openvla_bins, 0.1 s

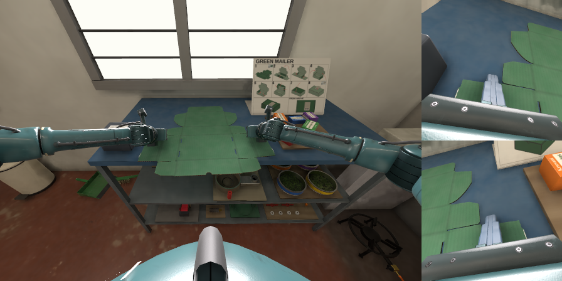R 202 -42 686, -4 -4 100, 100 -5 3, 0. L -238 -27 667, -5 -5 100, 100 -3 5, 0. Base. Head 0 40. Camera 1245, 0 -77 -64

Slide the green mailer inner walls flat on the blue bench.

129 136 119 129 129 129 0 129 134 121 128 128 128 0 128 128 128 128 128
